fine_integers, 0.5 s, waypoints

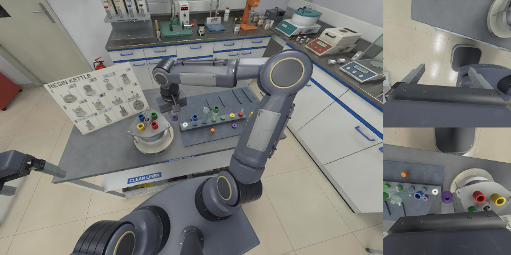R 417 -96 204, 1 -1 -100, -4 100 -1, 26. L 271 340 286, 0 0 -100, 0 -100 0, 110. Base. Head -22 55. Camera 38 -26 659, 53 -22 -82, -37 -93 0
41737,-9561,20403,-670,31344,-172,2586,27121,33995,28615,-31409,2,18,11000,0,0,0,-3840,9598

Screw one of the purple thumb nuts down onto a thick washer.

42471,-6083,20568,-7117,30522,-86,0,27112,34026,28606,-31419,2,29,11000,9,18,3,-3836,9596
